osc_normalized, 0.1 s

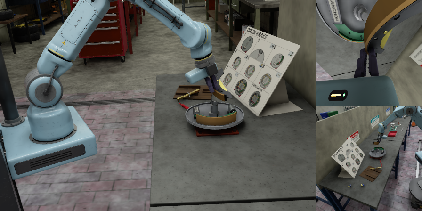R 580 -256 170, 28 -13 -95, 94 -14 30, 6. Base. Camera -54 -1118 580, 40 82 -40, 89 -46 -7

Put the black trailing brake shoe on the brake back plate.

[0.004, 0.007, -0.001, -0.002, 0.006, -0.018, 1.00, 0.000, 0.000, 0.000]
